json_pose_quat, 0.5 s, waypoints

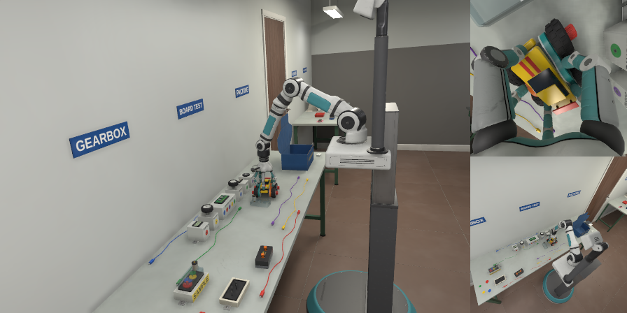R 576 -133 76, 0 0 -100, 15 -99 0, 97, tips 0 -65 147, 44 -13 147, 30 40 146, -34 43 146, -47 -14 147. Base. Camera -27 1761 843, 37 -89 -28, -93 -36 -8
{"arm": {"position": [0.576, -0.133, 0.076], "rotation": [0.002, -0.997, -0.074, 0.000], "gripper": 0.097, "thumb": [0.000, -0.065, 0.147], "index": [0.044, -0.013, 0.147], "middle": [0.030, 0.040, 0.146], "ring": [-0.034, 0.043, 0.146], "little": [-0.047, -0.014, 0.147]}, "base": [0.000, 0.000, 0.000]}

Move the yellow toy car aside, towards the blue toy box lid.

{"arm": {"position": [0.576, -0.133, 0.078], "gripper": 0.076, "thumb": [0.000, -0.034, 0.142], "index": [0.005, -0.003, 0.128], "middle": [0.007, 0.011, 0.133], "ring": [-0.009, 0.015, 0.135], "little": [-0.006, -0.005, 0.129]}}
